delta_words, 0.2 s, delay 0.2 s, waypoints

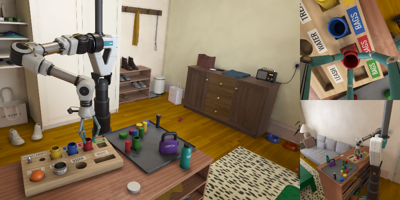R -291 637 1029, 1 100 1, 35 -1 94, 36, tips 0 -23 199, 23 14 199, -21 13 199. Base. Camera 738, 3 35 94, 100 -8 0

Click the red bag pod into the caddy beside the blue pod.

R down 6 near 1 close 15t500512497i483489495m518489494 B500501500
